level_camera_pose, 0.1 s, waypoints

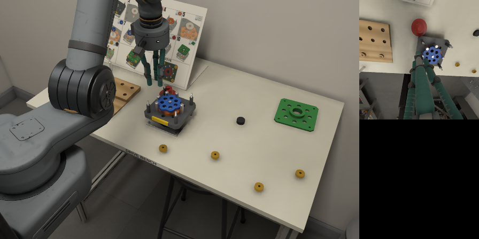R -77 641 861, 1 100 1, 93 -1 37, 24. Base. Camera 781, 0 69 73, 100 0 0
R481660465501600501593499537024 B500500500

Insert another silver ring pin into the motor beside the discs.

R458661465500600500593500537024
